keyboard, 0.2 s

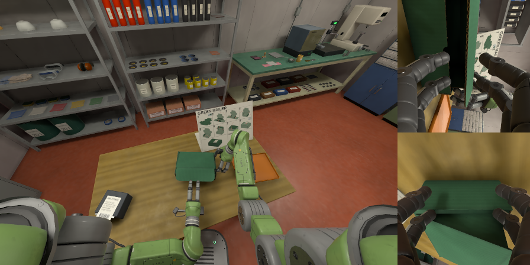R 124 734 393, -28 96 1, -1 1 -100, 82, tips 18 -49 147, 18 49 147, -18 49 146, -18 -49 146. L -22 700 245, 3 14 99, 1 -99 14, 37, tips 19 27 147, 18 -26 146, -18 -26 146, -18 26 146. Base. Camera 822, 0 75 66, 100 0 0

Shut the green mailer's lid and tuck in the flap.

L> d1 f6 w15 i2
